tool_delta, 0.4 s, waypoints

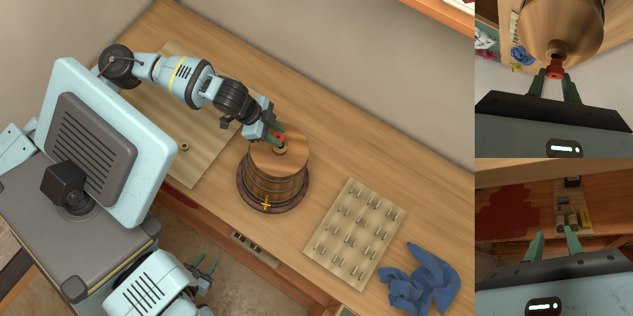R -94 1491 219, 45 54 72, 87 -8 -48, 40. L 115 1079 493, 62 77 -15, 23 0 97, 33. Base. Camera 2292, 0 93 37, 100 0 0

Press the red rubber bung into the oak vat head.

R500500500 L495498511502500502467 B500500500
